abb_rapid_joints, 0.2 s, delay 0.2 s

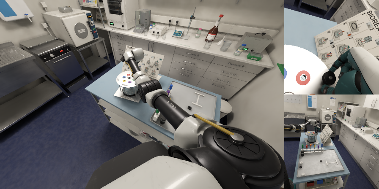R joints 63 2 37 -1 -63 4, 726 -257 183, -1 0 -100, 100 -8 -1, 17, tips 17 26 124, 15 71 125, 6 44 69, -10 42 62, -22 41 56. Torso joints 449. Base. Head -25 50. Camera 64 -36 688, 58 -27 -77, -42 -91 0
MoveAbsJ [62.7,1.8,37.1,-1.2,-63.1,3.6], vmax, fine, tool0;
g_MoveTo 17.1;
Set_thumb [16.8,25.5,124.1];
Set_index [14.9,70.9,125.0];
Set_middle [6.4,44.4,69.1];
Set_ring [-10.0,41.9,61.9];
Set_little [-21.7,40.6,55.9];
Set_torso [449.4];
Set_base [0.0,0.0,0.0];
Set_head [-25.0,49.9];

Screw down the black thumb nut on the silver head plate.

MoveAbsJ [62.9,1.8,36.8,-1.2,-63.0,3.6], vmax, fine, tool0;
g_MoveTo 5.3;
Set_thumb [-2.5,34.4,124.2];
Set_index [32.6,62.1,125.2];
Set_middle [6.4,44.4,68.3];
Set_ring [-10.0,41.9,62.1];
Set_little [-21.0,40.6,55.1];
Set_head [-24.9,49.9];
